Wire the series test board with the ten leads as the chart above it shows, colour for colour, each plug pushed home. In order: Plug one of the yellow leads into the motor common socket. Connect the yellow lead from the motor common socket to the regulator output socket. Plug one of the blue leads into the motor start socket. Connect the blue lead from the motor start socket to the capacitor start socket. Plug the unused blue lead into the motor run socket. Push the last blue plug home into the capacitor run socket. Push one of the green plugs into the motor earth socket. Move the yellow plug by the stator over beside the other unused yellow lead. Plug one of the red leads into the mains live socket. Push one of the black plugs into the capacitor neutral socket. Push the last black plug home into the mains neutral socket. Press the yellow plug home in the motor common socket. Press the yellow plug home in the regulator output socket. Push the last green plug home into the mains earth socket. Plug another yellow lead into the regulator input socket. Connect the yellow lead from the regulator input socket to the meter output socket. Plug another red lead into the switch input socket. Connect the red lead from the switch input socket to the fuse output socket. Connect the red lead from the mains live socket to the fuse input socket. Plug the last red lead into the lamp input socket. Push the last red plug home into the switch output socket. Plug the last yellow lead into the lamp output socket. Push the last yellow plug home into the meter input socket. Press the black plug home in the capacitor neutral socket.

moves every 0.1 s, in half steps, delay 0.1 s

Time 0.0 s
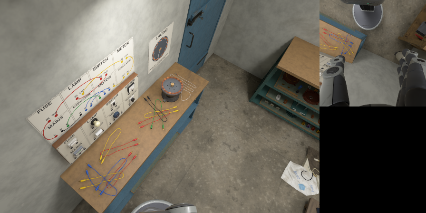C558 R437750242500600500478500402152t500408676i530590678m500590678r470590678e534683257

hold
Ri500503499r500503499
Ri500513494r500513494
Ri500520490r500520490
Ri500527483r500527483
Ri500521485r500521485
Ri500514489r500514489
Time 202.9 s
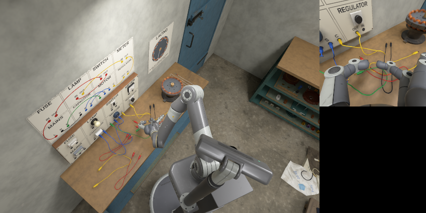C558 R505854435473554580596509526017t500479658i530625657m500519660r470624657e565733414

R549506543488532496500e521488498
R549506543491534495500e515492500
R549506543493534494500e508496499
R547506544495534493500e504496500
R547504544497534493500e494502500
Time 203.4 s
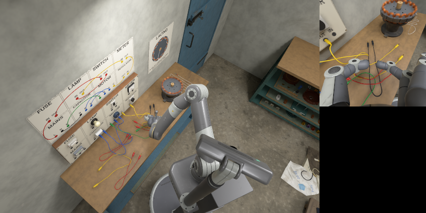C558 R519856447501563578600507493017t500479658i530625657m500519660r470624657e569730414

R547506542498532490500e488508503
R544506541501532487500e483516505
R544506541503532486500
R545506543502532484500
R542510542500532483500
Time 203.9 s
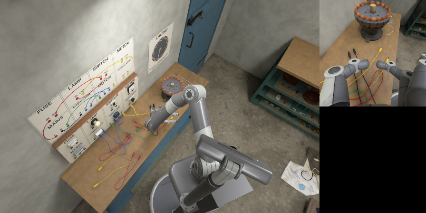C558 R533857459531562572593497463017t500479658i530625657m500519660r470624657e566732414

R537522539500530485500e474544515
R529536536501528487500e471558520
R521554532502526488500e465572520
R510568531502524493500e464582518
R506572528502522495500e467586515
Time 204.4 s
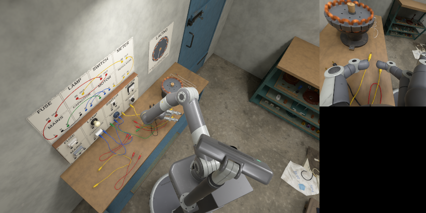C558 R543865470558555560578486438017t500479658i530625657m500519660r470624657e558746419

R507564523502518495500e474578510
R503546514501512497500
R503526507502508499500
R501512504
hold
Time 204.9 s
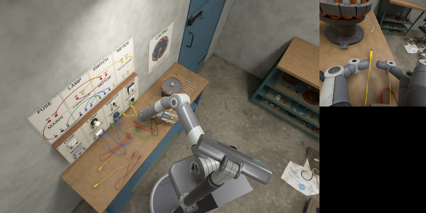C558 R545880475569552550566484426017t500479658i530625657m500519660r470624657e552764421

hold
R500500500
hold
hold
R506504504
R513508512
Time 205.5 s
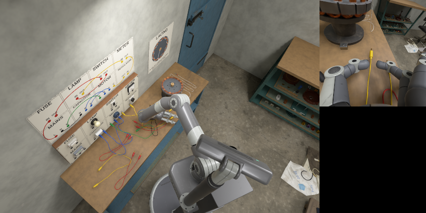C558 R545881475569552551566485426017t500479658i530625657m500519660r470624657e552764421

R525512520
R532516526
R530520527
R523522521e521520509
R513520512
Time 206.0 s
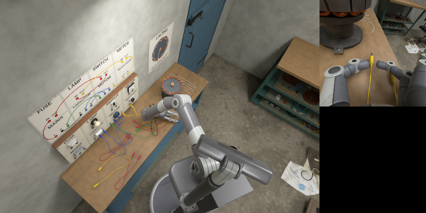C558 R552885481569552550566484426017t500479658i530625657m500519660r470624657e555768423

R509518505
R503514501
R500510500
R500506500498500501500
R500504500497500499500
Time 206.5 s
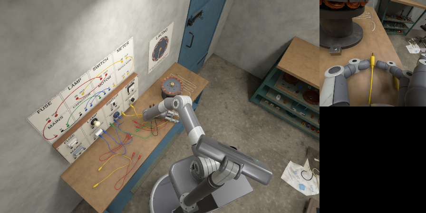C558 R553889483569552551566485426016t500480657i530625657m500519660r470624657e557772424

hold
Rt500499501
Rt500503501m500496501
Rt500504500m500495500
R501504497t500504500m500495500
Rt500504500m500495500
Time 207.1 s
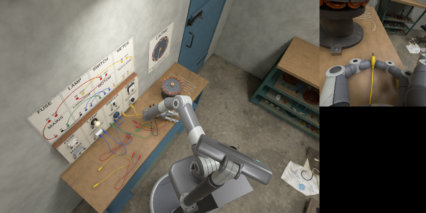C558 R553889483568552551566485427010t500482658i530625657m500515660r470624657e557772424

Rt500504500m500495500
Rt500504500m500499500
Rt500502498m500495497
Rt500507495i500497503m500486491r500494505
Rt500512492i500493506m500477485r500493506
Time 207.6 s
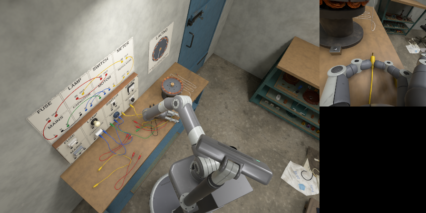C558 R553889483569552551566484427005t500484658i530625657m500513661r470624657e557772424

Rt500514490i500491508m500475483r500492506
Rt500515490i500492506r500492506
R501500497i500492506m500475483r500492506
R501494497i500494505r500492505
R500480500r500492505
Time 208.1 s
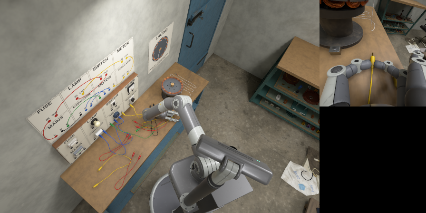C558 R553889482569552550566484427005t500484658i530610669m500513660r470614665e557771424

R498464501i500499500r500492505
R497448497500496500500t500514491i500497501m500476485r500492505e512452497
R493434492503492501500t500511493i500494504m500481489r500492505e517438495
R486424486505486502500t500507495i500492505m500487492r500492504
R477420479505480502500t500508495m500486492r500492504
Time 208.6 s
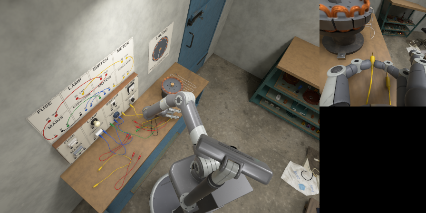C558 R552875481566552554570485430005t500484658i530605672m500512661r470602673e559761423

R472418472505474502500i500499500m500487492r500494503e512414476
R469418469507470502500t500509495i500501499m500485491r500496502e516418474
R467428466507468502500t500510494i500500499m500482489
R462442463505466502500t500512492i500498501m500480487
R458456458503466503500t500514491i500497501m500478485
